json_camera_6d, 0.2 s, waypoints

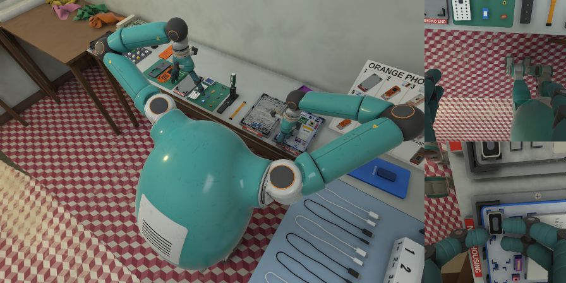R 308 -10 981, 6 57 82, 60 -68 42, 13, tips 0 -16 129, 12 15 130, -12 13 129. L -99 -229 928, 7 56 82, 80 46 -38, 126, tips 0 75 145, 12 -74 147, -12 -74 147. Base. Camera 827, -6 -56 -82
{"right": {"position": [0.308, -0.010, 0.981], "rotation": [-0.795, -0.471, 0.382, 0.603, -0.676, 0.423], "gripper": 0.013, "thumb": [0.000, -0.016, 0.129], "index": [0.012, 0.015, 0.130], "middle": [-0.012, 0.013, 0.129]}, "left": {"position": [-0.099, -0.229, 0.928], "rotation": [0.593, -0.685, 0.423, 0.802, 0.460, -0.380], "gripper": 0.126, "thumb": [0.000, 0.075, 0.145], "index": [0.012, -0.074, 0.147], "middle": [-0.012, -0.074, 0.147]}, "base": [0.000, 0.000, 0.000]}

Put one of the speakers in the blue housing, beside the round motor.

{"right": {"position": [0.306, -0.014, 0.977], "rotation": [-0.795, -0.466, 0.389, 0.604, -0.676, 0.422], "gripper": 0.014, "thumb": [0.000, -0.016, 0.129], "index": [0.012, 0.017, 0.131], "middle": [-0.012, 0.013, 0.129]}, "left": {"position": [-0.099, -0.229, 0.928], "rotation": [0.593, -0.685, 0.423, 0.802, 0.461, -0.380], "gripper": 0.126, "thumb": [0.000, 0.075, 0.145], "index": [0.012, -0.074, 0.147], "middle": [-0.012, -0.074, 0.147]}, "base": [0.000, 0.000, 0.001]}
